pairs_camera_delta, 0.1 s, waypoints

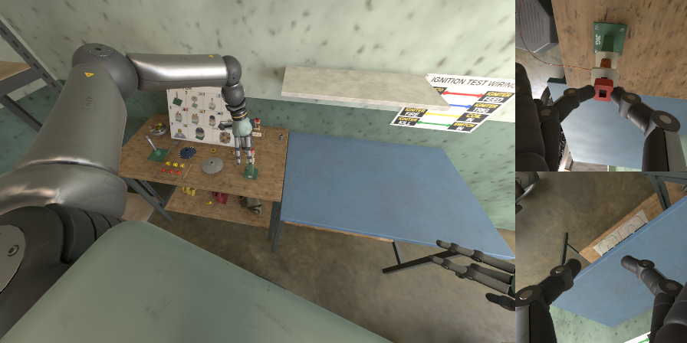R 502 260 388, 0 42 91, -71 -63 30, 46, tips 0 -32 145, 23 103 129, 0 31 147, -23 103 129. L -37 -99 731, 19 69 70, 20 -73 66, 16, tips 0 20 144, 23 -87 142, 0 -14 147, -23 -78 145. Base. Head 23 52. Camera 1518, 0 -61 -79

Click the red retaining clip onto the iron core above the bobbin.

R: position x=+0 y=+0 z=+0 rotation rx=-0.2 ry=+0.0 rz=-0.2 grip=+1 thumb thumb_x=+0 thumb_y=-1 thumb_z=+0 index index_x=+0 index_y=+0 index_z=+0 middle middle_x=+0 middle_y=+0 middle_z=+0 ring ring_x=+0 ring_y=+0 ring_z=+0 | L: position x=+0 y=+9 z=+12 grip=-16 thumb thumb_x=+0 thumb_y=-16 thumb_z=-7 index index_x=+0 index_y=-2 index_z=-1 middle middle_x=+0 middle_y=+27 middle_z=-13 ring ring_x=+0 ring_y=+1 ring_z=+1 | base forward=+0 left=+0 turn_left=+0.0 | head pan=-0.1 tilt=+0.0
